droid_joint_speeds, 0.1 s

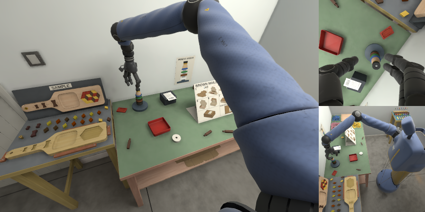R joints 114 11 -124 67 -73 32 116, 959 -82 251, 0 0 -100, 88 47 0, 70, tips 0 -49 177, 15 44 178, -15 44 178. Torso joints 693. Base. Head -17 39. Camera 141 -29 700, 74 -23 -63, -30 -95 0

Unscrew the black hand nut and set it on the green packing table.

[-0.11, -0.03, 0.06, -0.25, -0.12, 0.01, 0.37, 0.64, 0.000, 0.016, 0.000, 0.000, 0.022, 0.000, 0.000, 0.022, 0.000, 0.000, 0.000, 0.000, 0.00, 0.00, 0.00]
